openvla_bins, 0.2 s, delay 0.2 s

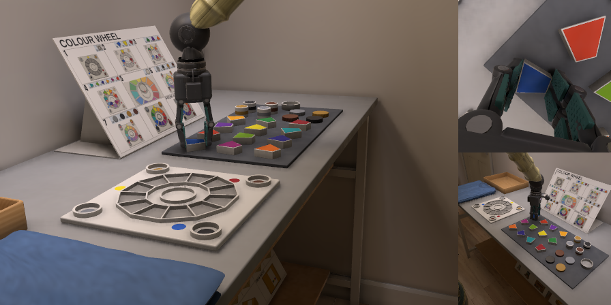R -78 -37 1150, 3 95 30, 99 -7 12, 45. Camera 343, -3 -95 -30

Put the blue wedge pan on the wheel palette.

128 123 127 128 128 128 81
